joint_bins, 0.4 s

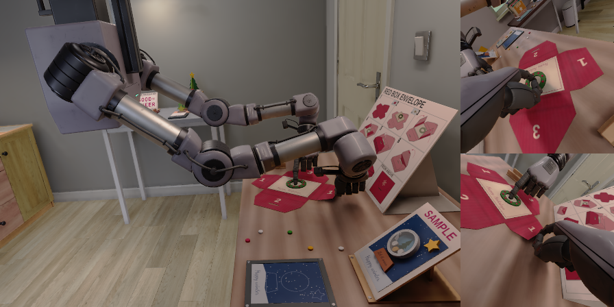R joints 43 1 60 38 -86 -69, 643 -165 13, 5 5 -100, 32 94 7, 0, tips 33 78 95, 26 109 121, 5 40 64, -11 38 59, -27 36 55. L joints 51 -13 44 25 -103 -96, 586 64 13, -1 7 -100, 36 93 7, 0, tips 33 -78 94, 27 -114 119, 5 -40 64, -11 -37 59, -27 -36 55. Torso joints 490. Base. Camera 315 -911 456, 3 94 -33, 99 -7 -10

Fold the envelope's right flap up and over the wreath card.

125 127 143 127 120 135 0 128 128 128 128 129 128 128 128 128 128 128 128 128 128 128 128 128 128 128 128 128 0 128 128 128 128 131 129 128 128 128 128 128 128 128 128 128 128 128 128 128
